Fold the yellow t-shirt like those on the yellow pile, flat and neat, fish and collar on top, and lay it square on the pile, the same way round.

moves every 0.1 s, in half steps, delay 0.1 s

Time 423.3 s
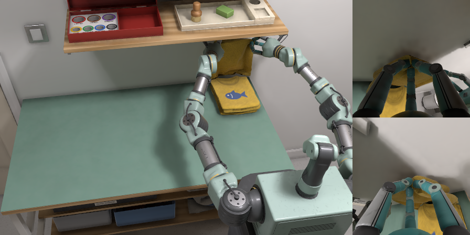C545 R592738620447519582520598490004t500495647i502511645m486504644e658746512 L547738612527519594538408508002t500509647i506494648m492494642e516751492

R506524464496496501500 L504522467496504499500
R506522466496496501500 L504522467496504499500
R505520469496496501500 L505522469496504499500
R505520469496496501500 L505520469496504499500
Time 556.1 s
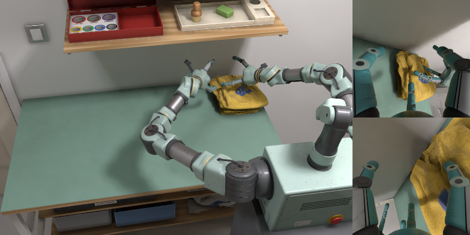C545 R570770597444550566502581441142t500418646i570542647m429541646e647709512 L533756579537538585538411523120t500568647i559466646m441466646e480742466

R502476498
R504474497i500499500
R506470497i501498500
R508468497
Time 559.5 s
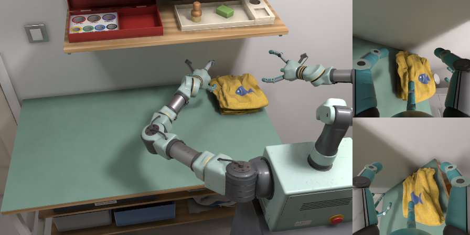C545 R613755592444538573522592469128t500428647i563536647m438536647e692704503 L534756580537538585538411524103t500560647i551470646m448470646e481743467

R482502511498500498500t500506500i491495499m511494500 L519498517495496497500t500496500i489506500m511506500
R482502513497500496500t500505500i490494500m511494500 L522502518495496497500t500496500i489506500m511506500
R480504514497500496500t500505500i490494500m510494500 L524502520493496495500t500494500i489506500m511506500
R478504516497500496500t500506500i489494500m511494500 L527504524493496495500t500492500i496503500m504503500
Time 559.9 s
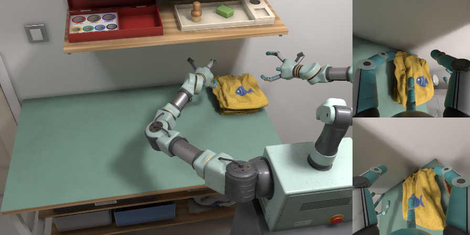C545 R610756594444540573523592467107t500436647i553531646m449529647e687703504 L537757583536540584536411527083t500555647i540477646m459476646e484742471

R477508516495500497500t500508500i490494500m511494500 L527504526493494495500t500490500i496503500m504503500
R475510519495500497500t500509500i490494500m510494500 L527506528491494496500t500488500m503502500
R473510519495500495500t500509500i490494500m505497500 L529508527491494496500t500497499i494503499m506503499
R473510519t500509500i496497500m504497500 L529508527491494494500t500490498i484509496m517510496
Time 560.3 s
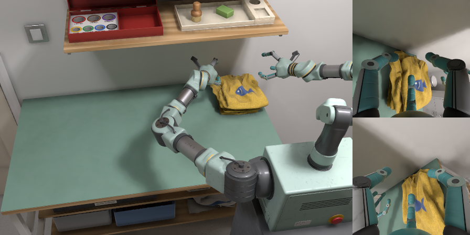C545 R605758598445543572525590465079t500446647i539523647m463522647e681702507 L542758589535543583532411533063t500541647i534481646m466481646e490742476

R473510519497500494500t500509500i496497500m504498500 L529510527493494493500t500497500i497501500m503502500
R473512519495498497500t500512500i497498500 L530512529493494493500t500488498i491505498m509505498
R473516519495498495500t500506499i491495498m508495498 L530514529493494495500t500501501i508495502m491495502
R473518519t500502500i498499500m501499500 L529516527491494496500t500503501
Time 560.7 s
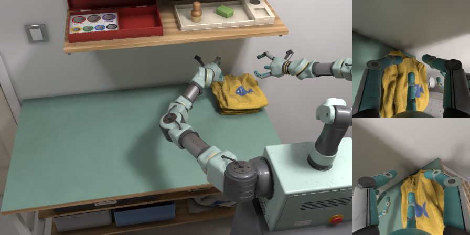C545 R601760602446546570527589463063t500459647i534519647m467519647e672702509 L546761594534546582527412538043t500533645i524486645m476486645e497742481

R475518519497500496500t500505499i495497499m505497499 L529516525491494496500m492495502
R477518518497500496500t500502500i503502501m497502501 L527516524493494495500
R478520516497500496500 L527516524493494497500
R480520514497500496500i503502501 L522518522495496497500
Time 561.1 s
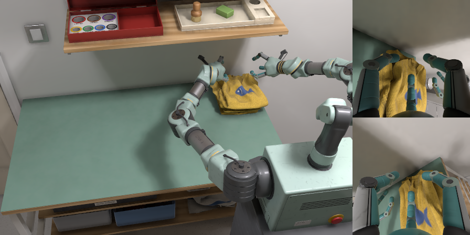C545 R596764606446549569530587461057t500462646i531518646m469518646e663704511 L551764599532549581523413544059t500538647i532481646m468481647e505741485

R482518511497500496500 L522516518495496497500
R484516511497500496500 L519516515495496497500
R485512509 L516512511495496497500
R489510506498500498500 L512510510
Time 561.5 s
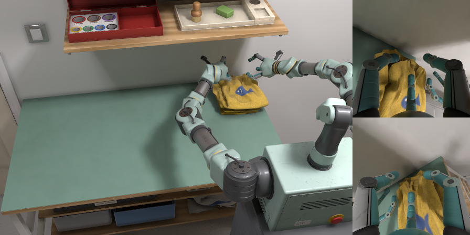C545 R593767608447551568531586460060t500462646i533519647m467519647e656707512 L554767603532551580521414547059t500538647i532481646m468481647e512742489

L509504504498498498500
R498502498
hold
hold
